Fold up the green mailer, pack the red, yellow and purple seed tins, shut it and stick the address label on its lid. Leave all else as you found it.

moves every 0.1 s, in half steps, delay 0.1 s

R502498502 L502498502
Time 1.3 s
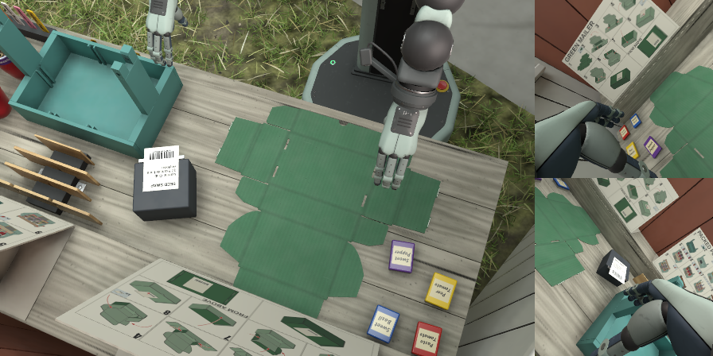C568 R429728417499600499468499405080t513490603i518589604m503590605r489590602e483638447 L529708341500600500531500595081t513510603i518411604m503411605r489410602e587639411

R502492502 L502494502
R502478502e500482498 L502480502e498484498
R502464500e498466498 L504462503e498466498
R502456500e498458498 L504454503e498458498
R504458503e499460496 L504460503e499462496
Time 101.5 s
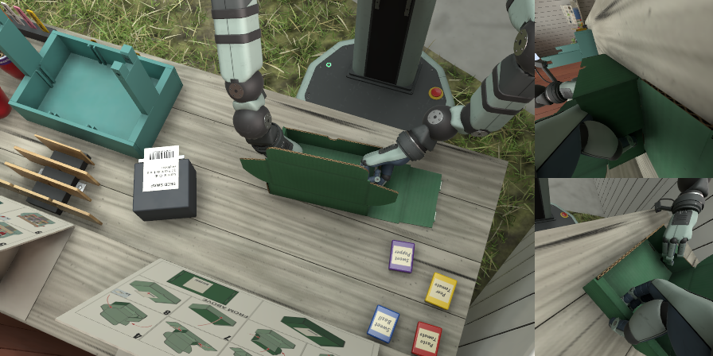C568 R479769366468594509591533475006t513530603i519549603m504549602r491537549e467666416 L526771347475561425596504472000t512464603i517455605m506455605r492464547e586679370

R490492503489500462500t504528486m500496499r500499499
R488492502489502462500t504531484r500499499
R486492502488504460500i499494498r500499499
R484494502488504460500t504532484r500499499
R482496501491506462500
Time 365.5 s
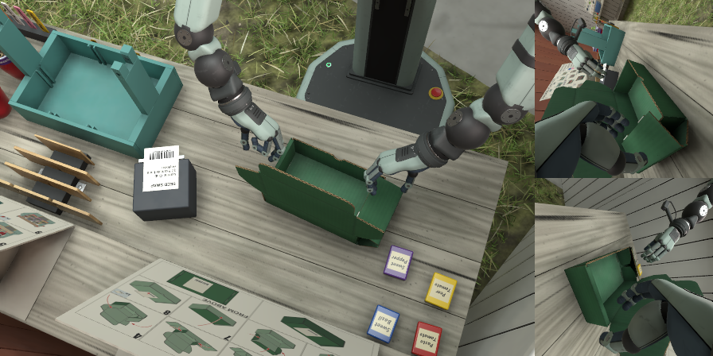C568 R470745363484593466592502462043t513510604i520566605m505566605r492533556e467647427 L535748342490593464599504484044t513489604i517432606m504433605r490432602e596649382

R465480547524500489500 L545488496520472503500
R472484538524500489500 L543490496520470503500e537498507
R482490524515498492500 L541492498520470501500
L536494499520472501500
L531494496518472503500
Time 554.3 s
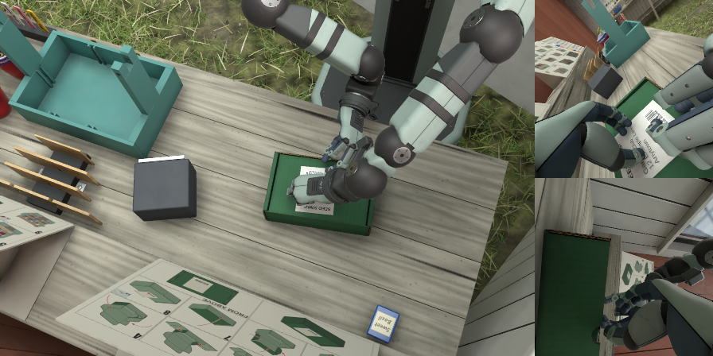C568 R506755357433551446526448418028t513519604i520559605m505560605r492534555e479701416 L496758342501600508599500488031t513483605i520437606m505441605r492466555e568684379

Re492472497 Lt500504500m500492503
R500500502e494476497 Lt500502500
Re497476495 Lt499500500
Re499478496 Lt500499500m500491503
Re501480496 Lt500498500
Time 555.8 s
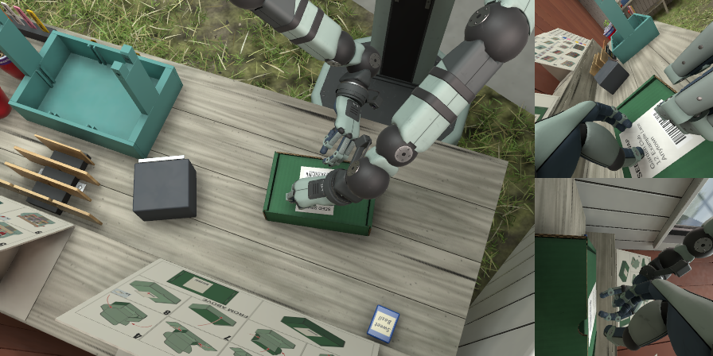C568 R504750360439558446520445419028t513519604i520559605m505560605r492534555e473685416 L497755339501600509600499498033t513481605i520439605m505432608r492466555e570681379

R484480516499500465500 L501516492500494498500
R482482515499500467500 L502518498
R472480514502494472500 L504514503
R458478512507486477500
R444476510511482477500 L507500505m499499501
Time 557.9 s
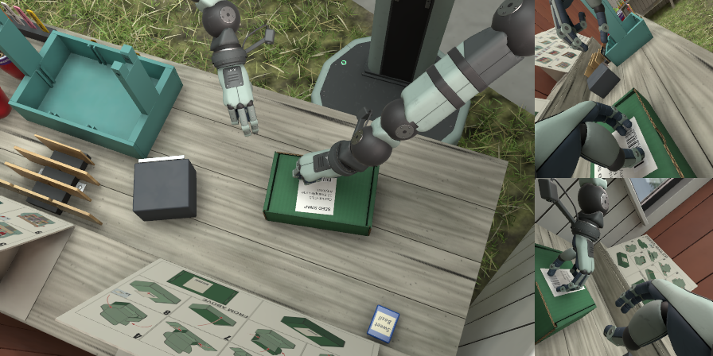C568 R467732370507591459515458410028t513519604i520559605m505560605r492534555e455641445 L499759354501600508600499502029t513482605i520439605m505441604r492466555e577673375

hold
hold
R502498498 Lm500496502
Lm500496503
R502500500 Lm500495503
hold
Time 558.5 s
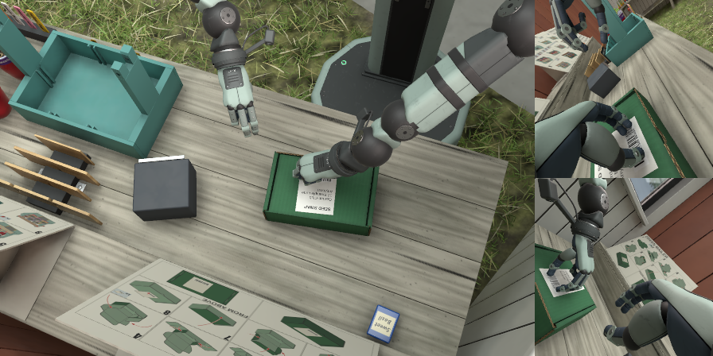C568 R467732370507591459515458410028t513519604i520559605m505560605r492534555e455641445 L499758353501600508600499502029t513482605i520439605m506441605r492466555e577673375

R500498502t500497500i500504500m500504500 L506502503t500503500i500497501m500492503
R498496502t500493500i500508500m500507500 L504486503t500506499i500494500m500487502
R498494502500498500500t500490500i500511500m500510500 L502466502500496498500t500509500i500491500m500482501
R495492503t500488500i500511500m500511500 L504446503498488500500t500511500i500489500m500486499
R495490507498496500500t500488500i500511500m500512500 L516438502496482499500t500512500i500489500
R495490507t500488500i500511500m500512500 L543438498496478499500t500512500i500488500m500494499
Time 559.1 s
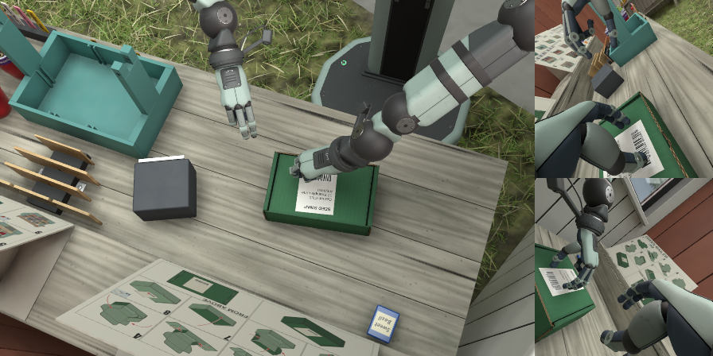C568 R466732370507591459516458411047t513510604i520570605m505569605r492534555e455641446 L499752353501600508600498506050t513490605i520431605m506425606r492466555e579667376

R495492505500498500500t500488500i500510500m500512500 L564444493498478500500t500512500i499490500m500493499
R497492504500498500500t500488499i500511500m500511500 L578454489498480500500t500512499i499491500m500491499
R495490503500496500500t500491499m500509500 L585464488496480499500t500509499i499494500m500491500
R493490503 L586468490496478499500t500506499i500494499e578470503
R493492503500498500500i500502500 L586470492496478499500
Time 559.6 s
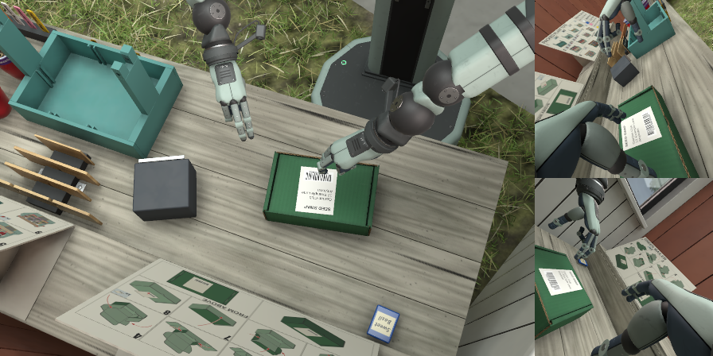C568 R464730371509591458518458411080t512492604i520587605m505587605r492534555e453640448 L516739351500600504596499526081t513508604i520415605m506413605r492466555e596652376

R495492505500498500500 L582472492496480499500
R495492505500498500500 L574476493496480499500
R495494503500496500500i500502499 L562480493496478499500
R497494504 L545484495498482500500
R498496502 L525492498
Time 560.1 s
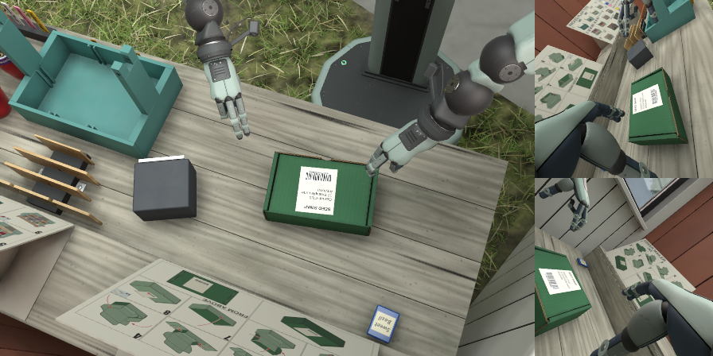C568 R463728372510591459521458412080t512490603i520587605m505589605r492534555e453639450 L536732349499600500589500545081t513511603i520411604m506410606r492466555e615646379

L508498501
hold
R502500502
hold
hold
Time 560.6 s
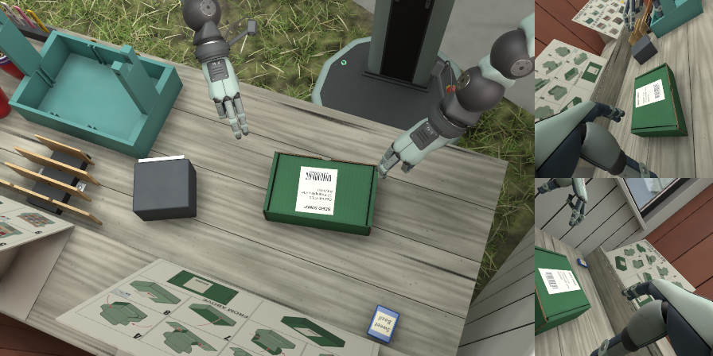C568 R462728372510591459521458412080t512490603i520586605m505589605r492534555e453639450 L539731348500600500587500549081t513511603i520411604m506410606r492466555e618645380

R501498504
hold
hold
hold
hold
hold
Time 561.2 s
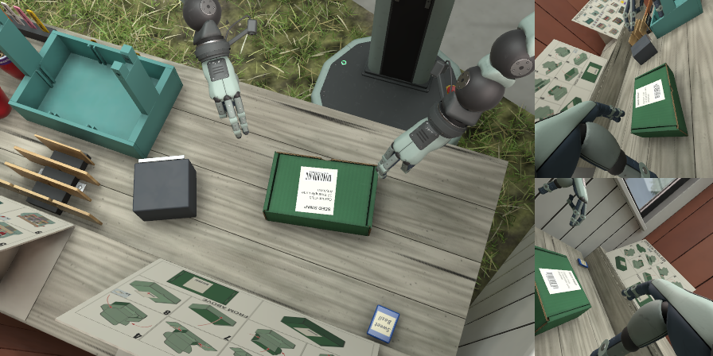C568 R462728372510591459521458412080t512490603i520586605m505589605r492534555e453639450 L539731348500600500587500549081t513511603i520411604m506410606r492466555e618645380

hold
hold
hold
hold
hold
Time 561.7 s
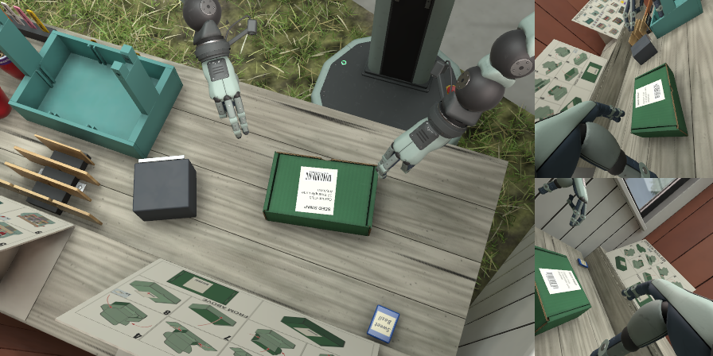C568 R462728372510591459521458412080t512490603i520586605m505589605r492534555e453639450 L539731348500600500587500549081t513511603i520411604m506410606r492466555e618645380

done
